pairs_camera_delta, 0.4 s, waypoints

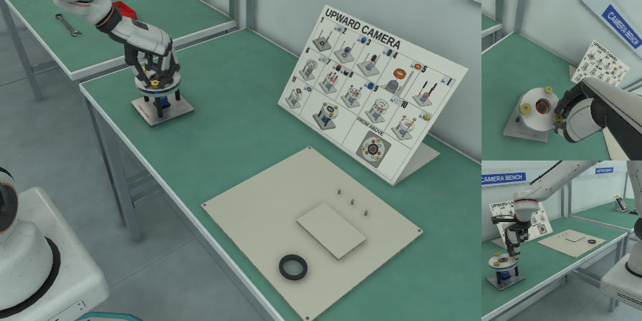R -229 -212 1108, -1 73 68, 95 -21 24, 16, tips 22 49 176, 34 86 179, 8 85 178, -14 61 79, -31 59 72. Camera 720, 0 -73 -68

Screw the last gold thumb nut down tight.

position x=-2 y=-2 z=+2 rotation rx=-0.5 ry=+34.3 rz=+31.1 grip=-15 thumb thumb_x=+2 thumb_y=+11 thumb_z=-3 index index_x=-1 index_y=-9 index_z=-3 middle middle_x=+0 middle_y=-8 middle_z=-3 ring ring_x=-1 ring_y=+0 ring_z=+0 little little_x=+1 little_y=+0 little_z=+0
